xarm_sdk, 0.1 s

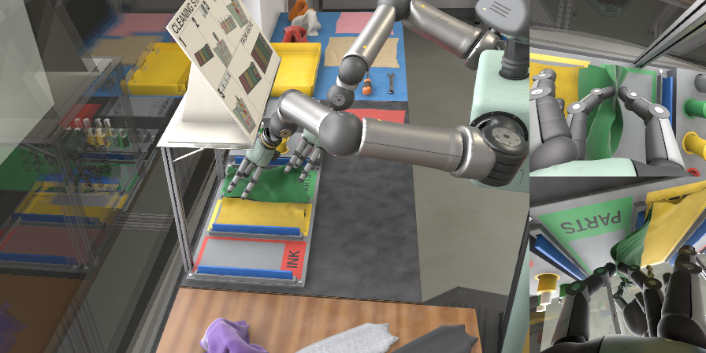R 593 62 100, 47 27 -84, -17 96 21, 0, tips 0 -11 145, 23 89 140, 0 6 148, -23 78 145. L 751 113 79, 61 -2 -79, 19 -97 17, 2, tips 0 9 144, 23 -89 139, 0 -11 146, -23 -89 139. Base. Camera 142 1447 1097, 30 -76 -58, -94 -33 -7
right.set_servo_cartesian([592.6, 62.4, 100.1, 166.3, 30.0, -176.7])
right.set_gripper_position(0)
right.move_thumb(0.0, -11.2, 145.4)
right.move_index(23.0, 88.7, 140.3)
right.move_middle(0.0, 5.8, 147.6)
right.move_ring(-23.0, 78.0, 144.8)
left.set_servo_cartesian([751.3, 113.1, 78.6, 167.8, -35.8, 18.1])
left.set_gripper_position(12)
left.move_thumb(0.0, 8.6, 144.1)
left.move_index(23.0, -89.0, 139.2)
left.move_middle(0.0, -10.9, 145.5)
left.move_ring(-23.0, -88.7, 139.2)
base.move(0.0, 0.0, 0.0)

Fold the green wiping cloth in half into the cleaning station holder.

right.set_servo_cartesian([593.2, 60.3, 99.2, 166.3, 30.1, -176.7])
right.move_thumb(0.0, -1.6, 141.7)
right.move_index(23.0, 89.0, 140.3)
right.move_middle(0.0, -9.3, 140.7)
right.move_ring(-23.0, 77.8, 144.9)
left.set_servo_cartesian([751.9, 111.0, 78.5, 169.1, -35.9, 17.3])
left.set_gripper_position(0)
left.move_thumb(0.0, 6.7, 143.4)
left.move_index(23.0, -88.6, 139.1)
left.move_middle(0.0, -7.7, 144.5)
left.move_ring(-23.0, -88.5, 139.4)
